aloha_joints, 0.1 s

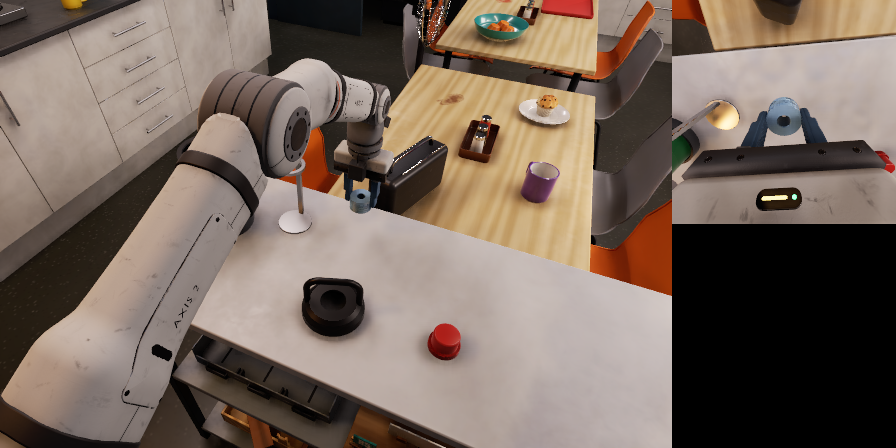R joints 11 64 55 0 62 0, 763 -137 103, -1 1 -100, -19 -98 0, 46. Torso joints 606. Camera 64 -239 705, 70 16 -70, 22 -97 0
[0.194, 1.110, 0.960, 0.005, 1.081, -0.006, 0.42, 0.606]

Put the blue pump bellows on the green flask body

[0.165, 1.028, 0.980, 0.005, 1.146, 0.024, 0.31, 0.606]
